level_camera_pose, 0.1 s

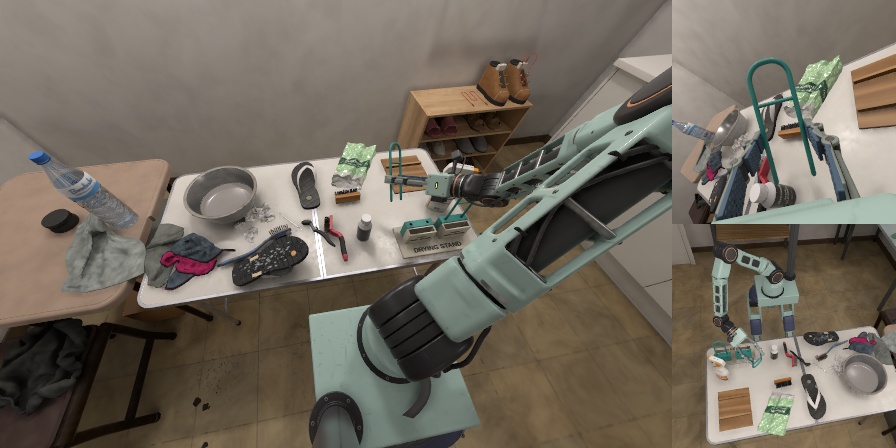R 203 536 537, -69 44 58, 73 45 52, 66. Base. Camera 728, 0 83 55, 100 0 0
R551634384431544558573545552066 B500500500

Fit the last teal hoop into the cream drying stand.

R554633378437528573577535554064
